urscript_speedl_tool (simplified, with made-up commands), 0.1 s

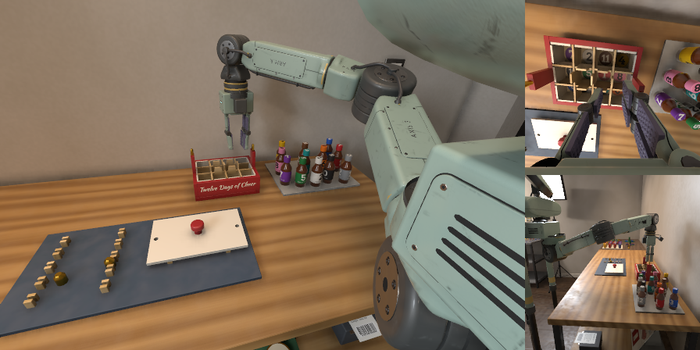R -67 275 673, 0 100 0, 93 0 37, 30. Base. Camera 418, 2 50 87, 100 -3 0

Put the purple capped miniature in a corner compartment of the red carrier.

speedl(in_tool([-0.068, 0.126, -0.096, 0.01, 0.01, -0.49]), a=5)
rq_move(191)
set_base([0.000, 0.000, 0.00])
